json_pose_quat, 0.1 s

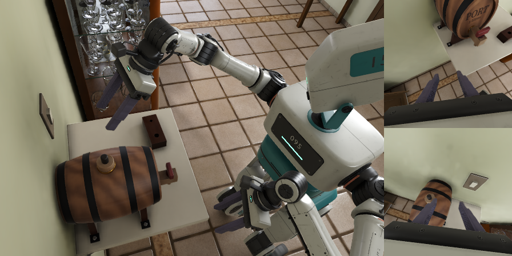R 651 -257 368, 59 -2 -81, -3 -100 0, 70. L 455 69 155, 43 -25 -87, -49 -87 0, 58. Base. Camera 747 251 964, -37 -49 -79, -87 49 10
{"right": {"position": [0.651, -0.257, 0.368], "rotation": [0.004, 0.950, -0.013, 0.312], "gripper": 0.070}, "left": {"position": [0.455, 0.069, 0.155], "rotation": [0.066, 0.934, -0.246, 0.250], "gripper": 0.058}, "base": [0.000, 0.000, 0.000]}

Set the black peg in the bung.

{"right": {"position": [0.647, -0.269, 0.372], "rotation": [0.005, 0.951, -0.013, 0.310]}, "left": {"position": [0.455, 0.069, 0.154]}}
